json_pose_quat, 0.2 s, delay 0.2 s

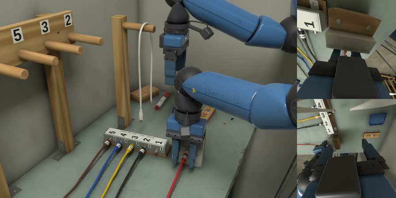R 439 -140 1023, 0 0 -100, 0 -100 0, 94. L 365 13 843, 0 8 -100, -100 1 0, 35. Camera 224 651 1364, 32 -83 -46, -94 -35 -1
{"right": {"position": [0.439, -0.140, 1.023], "rotation": [0.000, 1.000, 0.000, 0.000], "gripper": 0.094}, "left": {"position": [0.365, 0.013, 0.843], "rotation": [0.027, -0.705, 0.709, 0.027], "gripper": 0.035}}

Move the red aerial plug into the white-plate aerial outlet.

{"right": {"position": [0.439, -0.141, 1.023]}, "left": {"position": [0.365, 0.021, 0.892], "rotation": [0.027, -0.705, 0.708, 0.028], "gripper": 0.050}}
